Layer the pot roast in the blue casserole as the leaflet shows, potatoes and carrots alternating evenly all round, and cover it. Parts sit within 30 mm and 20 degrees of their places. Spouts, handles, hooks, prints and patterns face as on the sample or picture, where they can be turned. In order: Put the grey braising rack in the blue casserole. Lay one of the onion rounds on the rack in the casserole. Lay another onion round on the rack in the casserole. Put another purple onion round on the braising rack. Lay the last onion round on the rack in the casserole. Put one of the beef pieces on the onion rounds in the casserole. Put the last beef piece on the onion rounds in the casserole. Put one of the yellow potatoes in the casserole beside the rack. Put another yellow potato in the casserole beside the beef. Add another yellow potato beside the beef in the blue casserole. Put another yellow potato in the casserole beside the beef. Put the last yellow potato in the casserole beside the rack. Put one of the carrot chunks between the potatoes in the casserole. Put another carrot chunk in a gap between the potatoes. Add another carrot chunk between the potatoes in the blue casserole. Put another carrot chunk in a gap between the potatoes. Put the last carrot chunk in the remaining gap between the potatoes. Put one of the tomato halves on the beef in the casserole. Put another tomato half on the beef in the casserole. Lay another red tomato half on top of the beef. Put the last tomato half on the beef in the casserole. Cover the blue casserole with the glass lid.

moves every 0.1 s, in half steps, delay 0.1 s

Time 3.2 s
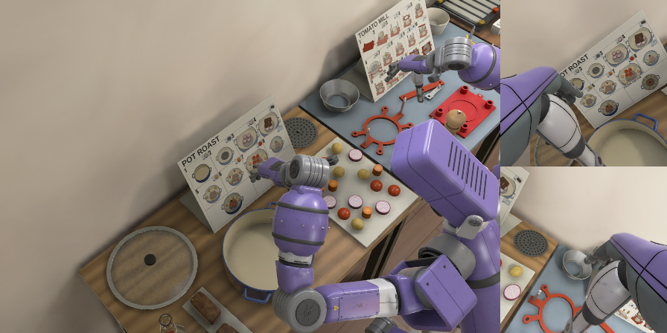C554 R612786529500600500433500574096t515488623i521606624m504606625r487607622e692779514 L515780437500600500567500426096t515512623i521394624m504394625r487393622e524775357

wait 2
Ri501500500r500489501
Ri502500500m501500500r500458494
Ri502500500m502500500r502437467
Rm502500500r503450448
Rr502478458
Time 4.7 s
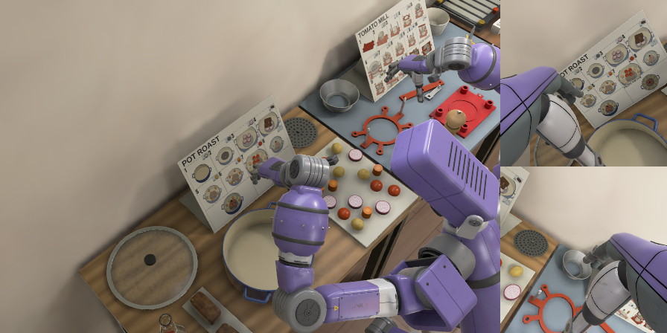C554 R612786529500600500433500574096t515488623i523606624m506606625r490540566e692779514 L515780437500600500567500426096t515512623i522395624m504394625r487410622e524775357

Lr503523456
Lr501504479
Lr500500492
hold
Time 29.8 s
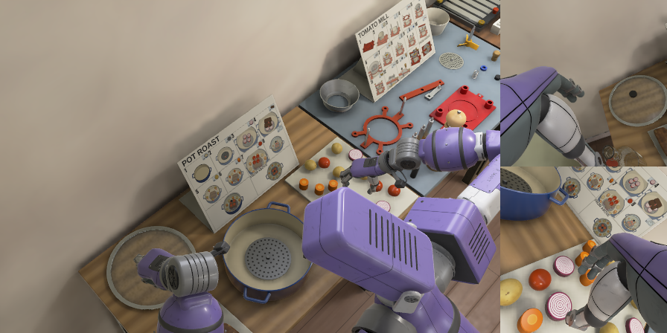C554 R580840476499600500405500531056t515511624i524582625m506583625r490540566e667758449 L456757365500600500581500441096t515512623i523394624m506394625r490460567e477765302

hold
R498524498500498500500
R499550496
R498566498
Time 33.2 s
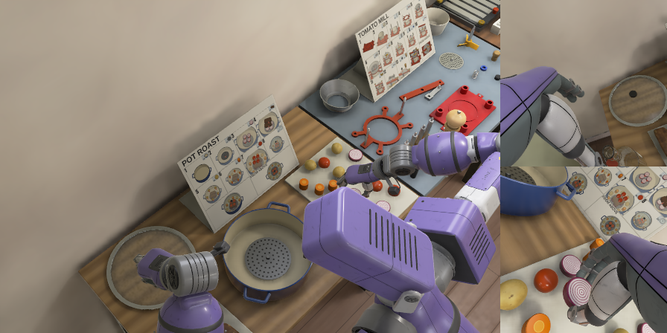C554 R577846474500600500405500530039t515517624i524571625m506572625r490541558e664762452 L456757365500600500581500441096t515512623i523394624m506394625r490460567e477765302

R480482496500502502500
R457462489
R431454477500502500500
R415458467500504500500
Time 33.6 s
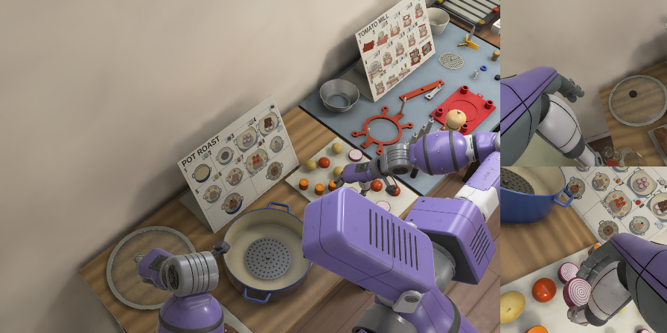C554 R573842473500600500405500531039t515517624i524571625m506572625r490542556e663763454 L456757365500600500581500441096t515512623i523394624m506394625r490460567e477765302

R404468461
R400478452500504500500
R404488444500504500500
R409494439500504502500
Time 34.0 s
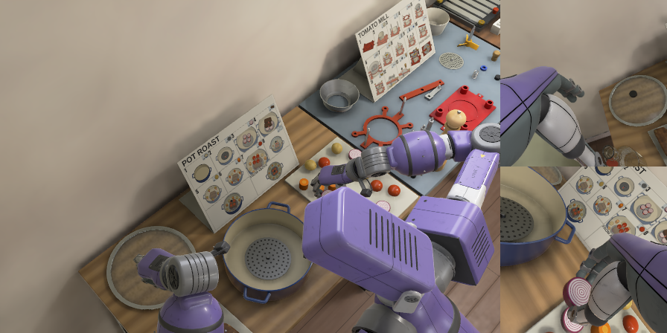C554 R553835465500600500406500533039t515517624i524571625m506572625r490542556e650774465 L456757365500600500581500441096t515512623i523394624m506394625r490460567e477765302

R412498434500504502500e388558537
R415502428502504500500e379548531
R420512423502504500500e375552518
R429526423500504500500e383556503
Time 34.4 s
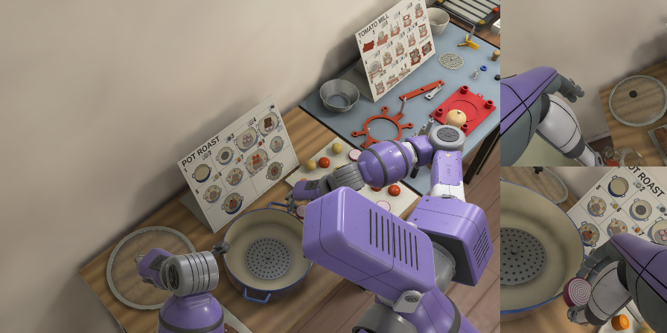C554 R534834451500600500407500536039t515517624i524571625m506572625r490542556e626786473 L456757365500600500581500441096t515512623i523394624m506394625r490460567e477765302

R440548428
R452568438500502500500
R469578456
R485574476
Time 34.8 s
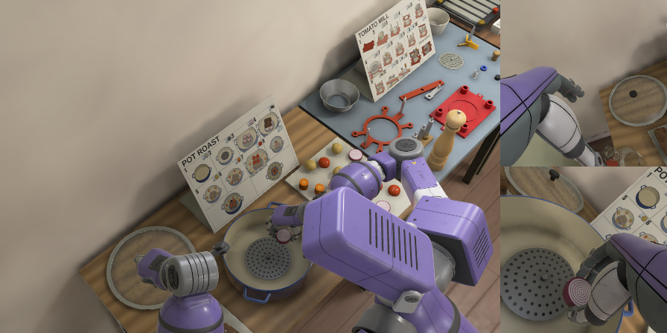C554 R521842437500600500408500538039t515517624i524571625m506572625r490542556e604799472 L456757365500600500581500441096t515512623i523394624m506394625r490460567e477765302

R494560489
R498538498
R500518500e500502498
hold
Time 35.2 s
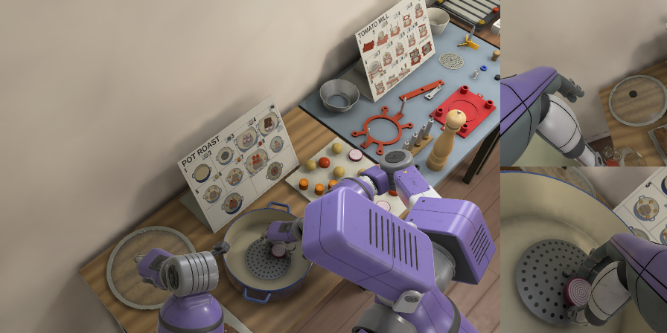C554 R518856432500600500408500539039t515517624i524571625m506572625r490542556e602807469 L456757365500600500581500441096t515512623i523394624m506394625r490460567e477765302

hold
hold
R500498502t500504500i500498500m500498500
R498496502t500501500i500499500m500499500
Rt500499500i500501500m500501500
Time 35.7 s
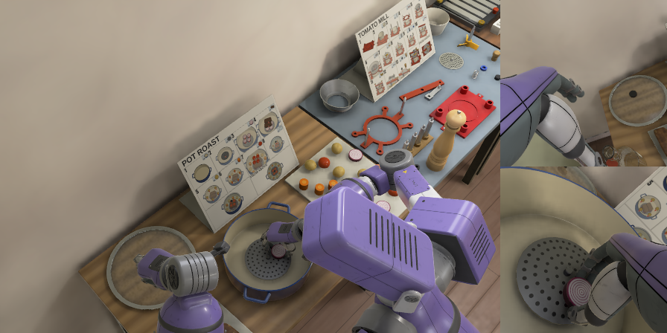C554 R518857432500600500408500539039t515517624i524571625m506572625r490542556e602806469 L456757365500600500581500441096t515512623i523394624m506394625r490460567e477765301

R500494500t500499500i500502500m500502500
R502482500t500498500i500503500m500503500
R503466503t500497500i500503500m500503500
R508446510t500494500i500508500m500508500r500499504
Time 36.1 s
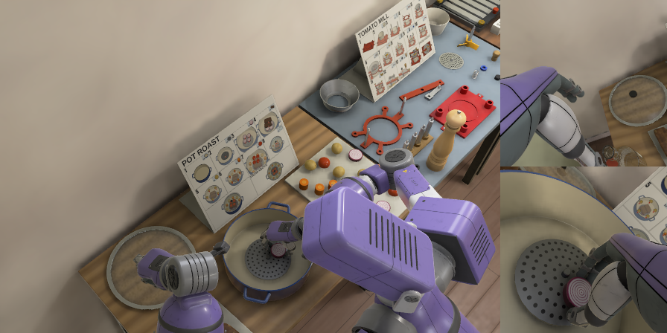C554 R518855433500600500408500539044t515515624i524574625m506574626r490542556e602805469 L456757365500600500581500441096t515512623i523394624m506394625r490460567e477765301

R518432520500496500500t500496500r500499505
R535430536500490500500t500498500i500506500r500500506
R550438552500486500500r500499506
R560454562500482500500
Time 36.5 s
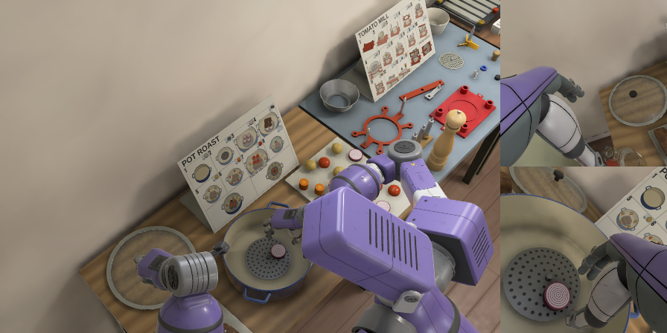C554 R522842437499600500406499535056t514511624i524581625m506582626r490541561e608797472 L456757365500600500581500441096t515512623i523394624m506394625r490460567e477765301

R569468570500480500500r500499503
R571484571500478500500
R570494573500476500500
R571502577500476500500
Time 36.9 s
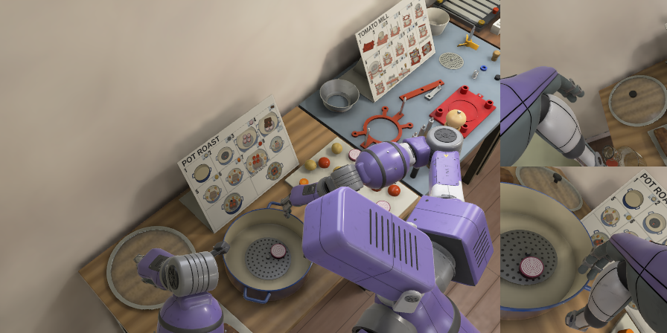C554 R536834451499600500402499521057t514510624i524582625m506582626r490540566e632785472 L456757365500600500581500441096t515512623i523394624m506394625r490460567e477765301

R572506575500476498500
R572510573500476498500
R567514570500480500500
R550522552500486500500
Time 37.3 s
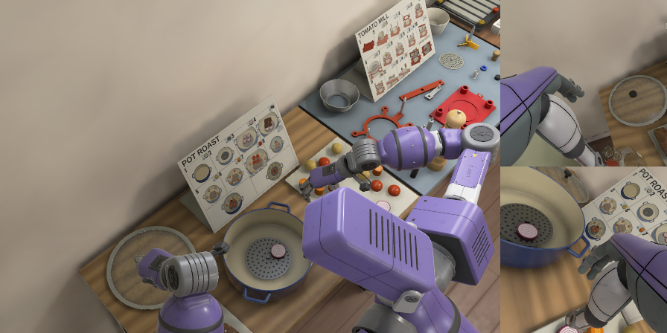C554 R552835467500600500400500504057t514510624i524583625m506582626r490540566e649774465 L456757365500600500581500441096t515512623i523394624m506394625r490460567e477765301

R534526534500490500500
R515518516
R505506505
hold
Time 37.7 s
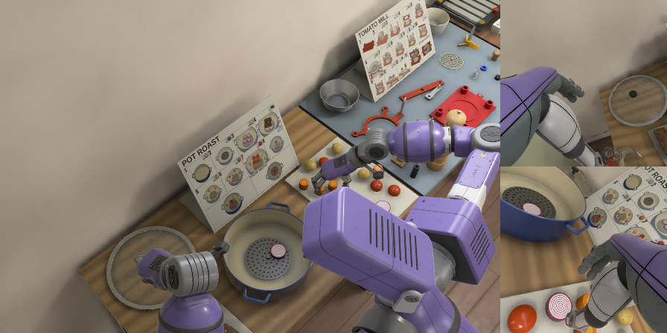C554 R559839475499600500400499497057t514510624i524583625m506582626r490540566e653772462 L456757365500600500581500441096t515512623i523394624m506394625r490460567e477765301

R500500500
R500504500
R500524498500500498500
R502546498499500496500
R502564498
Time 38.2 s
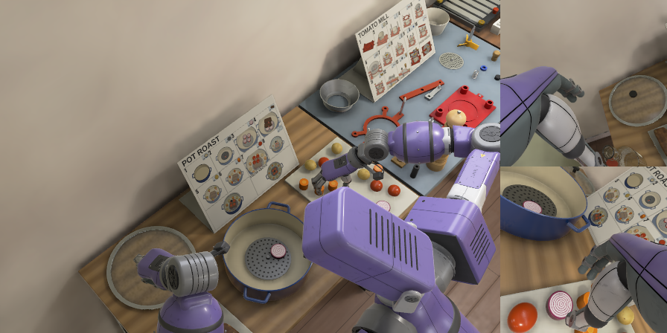C554 R560842475500600500400500496057t514510624i524583625m506582626r490540566e653772463 L456757365500600500581500441096t515512623i523394624m506394625r490460567e477765301

R500568500
R500556500
R500536500
R500518500
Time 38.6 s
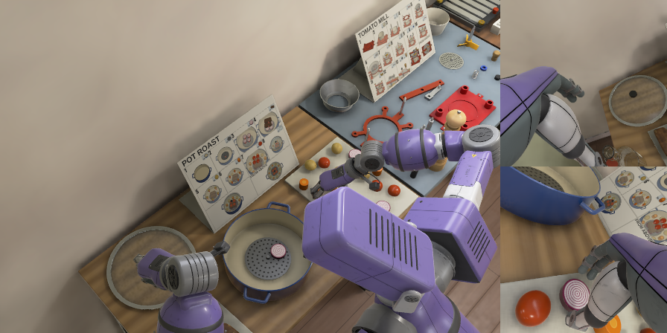C554 R560854475501600500400501496057t514510624i524583625m506582626r490540566e650776465 L456757365500600500581500441096t515512623i523394624m506394625r490460567e477765301

hold
Rm500501500
hold
Rt501503500i500497500m500497500
Rt501505500i500495500m500495500
Ri500495500
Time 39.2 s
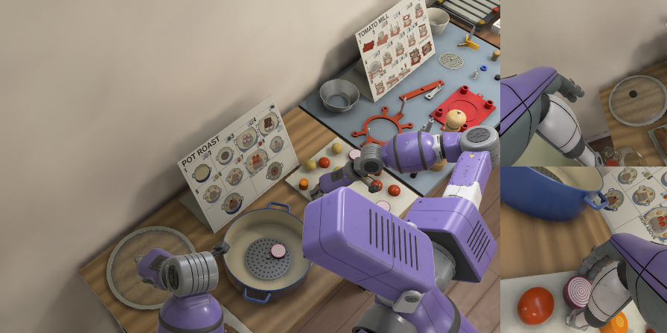C554 R560857475501600500400501496054t515512624i524581625m506581625r490540566e649777465 L456757365500600500581500441096t515512623i523394624m506394625r490460567e477765301

Rt500505500i500495500m500495500
Rt500504500i500495500m500495500
Rt500504500i500495500m500495500
Rt500499500i500495500m501500500
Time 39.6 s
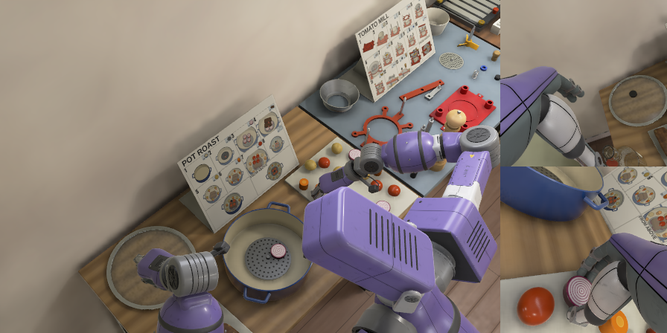C554 R560857475501600500400501496044t515517624i524576626m506575625r490540566e649777465 L456757365500600500581500441096t515512623i523394624m506394625r490460567e477765301

Rt500501500i500499500m500499500
Rt500506499i499498499m500498499r500500499
Rt500511499i499497499m500496499r500500497
R500496500i499496499m500496499
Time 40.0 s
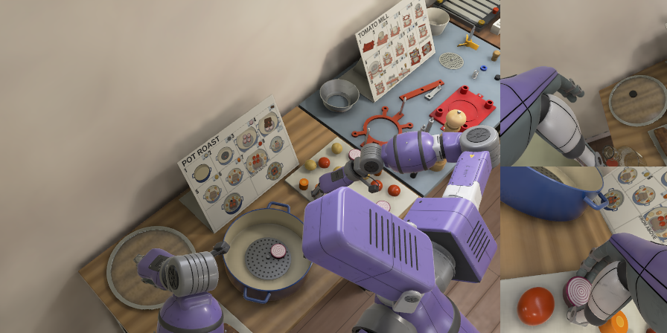C554 R560857475501600500400501496042t515517624i524574625m506574625r490540565e649777465 L456757365500600500581500441096t515512623i523394624m506394625r490460567e477765301

R498476498500498502500i500495500m500495499r500500497
R497454495502498502500t501508499r500500497
R494448490
R490454488500498500500r500500497
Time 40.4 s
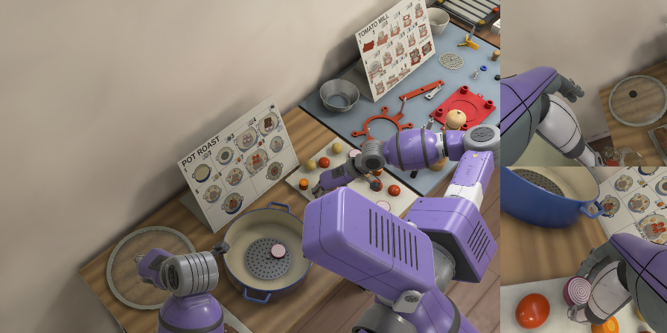C554 R560851475500600500400500495040t515518625i524573626m506573625r490540561e650775464 L456757365500600500581500441096t515512623i523394624m506394625r490460567e477765301

R492474490
R497490497i499496499r500501497
hold
hold
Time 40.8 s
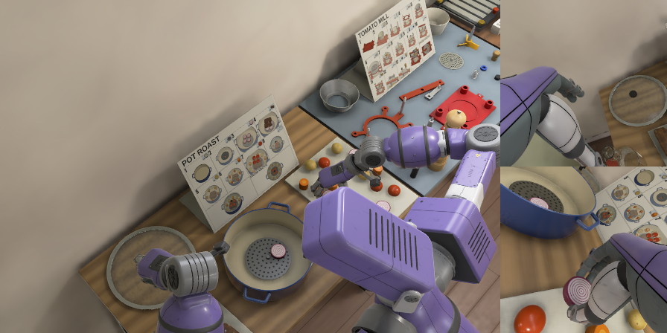C554 R558846473500600500400500495039t515518625i524573626m506573625r490540558e651774464 L456757365500600500581500441096t515512623i523394624m506394625r490460567e477765301

R488480487500498500500r500501499
R474462470500496500500
R458454450500490500500
R447456433500486500500r500501499
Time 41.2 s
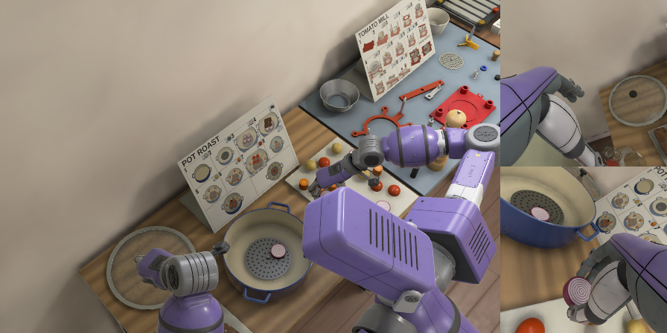C554 R555841469500600500400500492039t515518625i524573625m506573625r490542557e650774464 L456757365500600500581500441096t515512623i523394624m506394625r490460567e477765301

R440466426500482500500
R437478423500482500500
R434488418500480500500
R434496416498480500500
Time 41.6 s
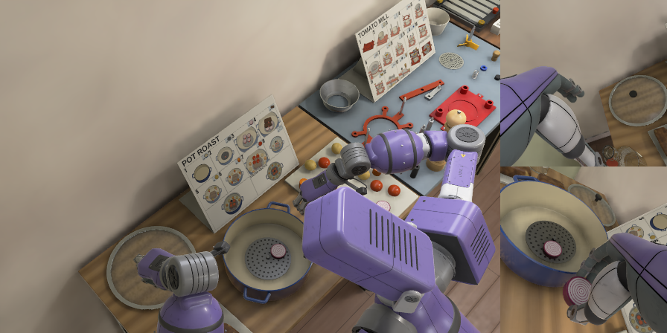C554 R543834455500600500402500481039t515518625i524573625m506573625r490543556e640781469 L456757365500600500581500441096t515512623i523394624m506394625r490460567e477765301

R434504416498478502500e408540519
R434512416500478502500
R435522420500480502500
R439532421500482500500
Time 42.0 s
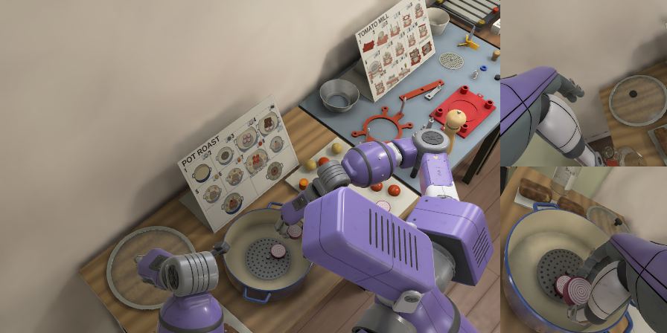C554 R528836435500600500407500464039t515518625i524573625m506573625r490543556e621790474 L456757365500600500581500441096t515512623i523394624m506394625r490460567e477765302

R446552429500486500500
R454566441500490500500
R469568463500494502500
R482566478500496502500
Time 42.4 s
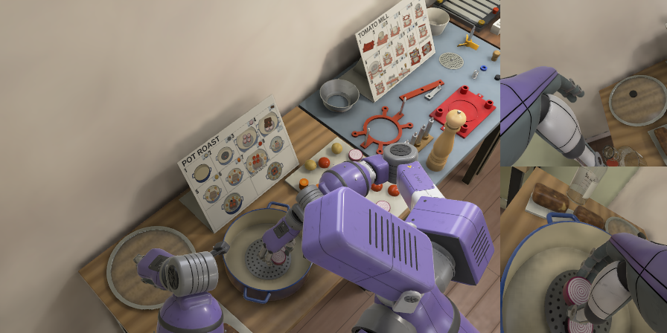C554 R517847421501600500411500455039t515518625i524573625m506573625r490543556e603801471 L456757365500600500581500441096t515512623i523394624m506394625r490460567e477765302

R494550490
R498534498
R500518500
R500506500
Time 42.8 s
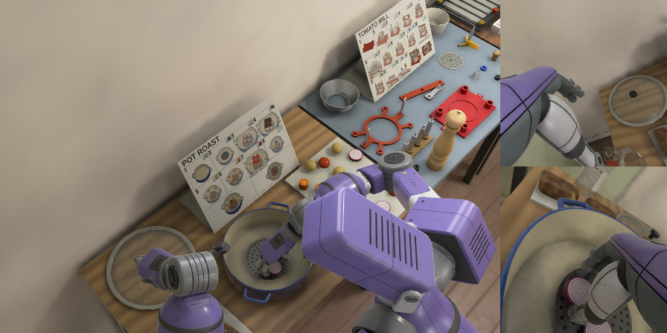C554 R515857419500600500411500454039t515518625i524573625m506573625r490543556e601807468 L456757365500600500581500441096t515512623i523394624m506394625r490460567e477765302

hold
hold
R500498500t500506499i500497500m500497500
Rt500502500i500499500m500499500
R498496500t500499500i500501500m500501500
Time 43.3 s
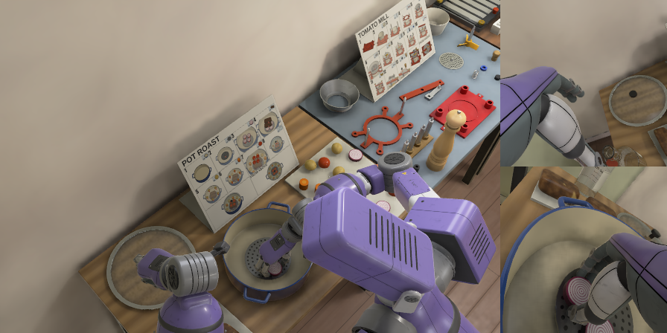C554 R515857419500600500411499454040t515518625i524573626m506573625r490543556e601808468 L456757365500600500581500441096t515512623i523394624m506394625r490460567e477765301

R500494500t500499500i500501500
R502482502t500498500i500502500m500502500
R503464503t500498500i500502500m500503500
R514442509500498500500t500495500i500506500m500506500r500499502e507464516
